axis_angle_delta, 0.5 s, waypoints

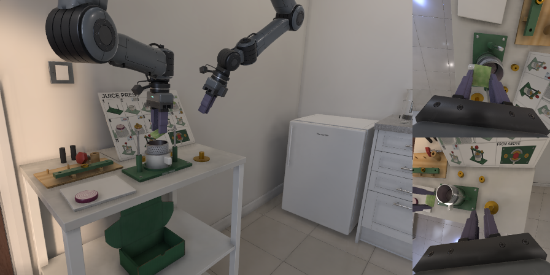R 204 -191 211, 36 24 -90, 31 -94 -13, 17. L 219 11 161, 4 3 -100, 99 -10 3, 37. Base. Camera -475 495 334, 68 -70 -24, -72 -70 1

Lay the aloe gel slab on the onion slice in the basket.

right position: -0.8 -4.0 0.8; rotation: -0.37 -0.19 0.91 16.9
left position: 3.2 -1.3 -1.5; rotation: -0.27 0.34 0.90 6.2; gripper: 3.5
base: 0.0 0.0 0.0
